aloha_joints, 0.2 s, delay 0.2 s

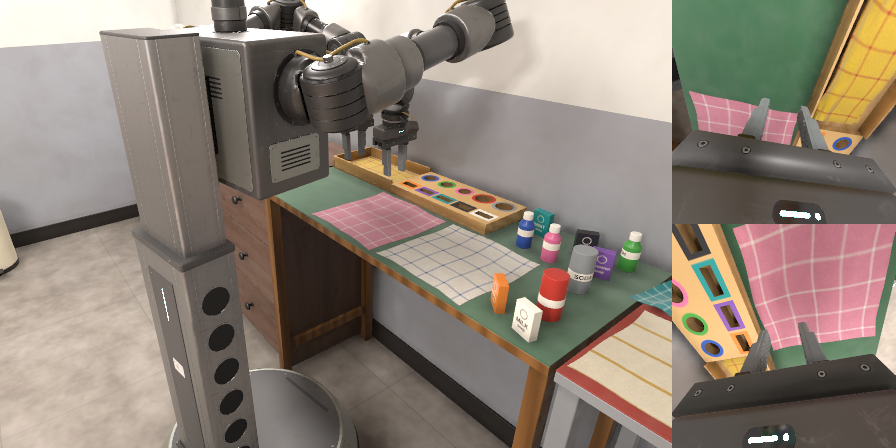R joints 106 11 -110 113 -70 5 110, 454 -85 118, 4 0 -100, -99 15 -4, 40. L joints 107 11 -113 109 -66 7 88, 479 83 119, 4 -1 -100, 99 -15 4, 40. Torso joints 706. Base. Camera -485 -829 547, 62 64 -44, 71 -70 -2
[1.866, 0.191, -1.967, 1.895, -1.158, 0.128, 1.533, 0.36, 1.842, 0.194, -1.913, 1.980, -1.215, 0.093, 1.914, 0.36, 0.706, 0.000, 0.000, 0.000]

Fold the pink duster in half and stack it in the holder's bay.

[1.792, 0.011, -1.928, 1.908, -1.161, 0.082, 1.727, 0.36, 1.792, 0.359, -1.960, 2.251, -1.206, -0.036, 1.998, 0.36, 0.706, 0.000, 0.000, 0.000]
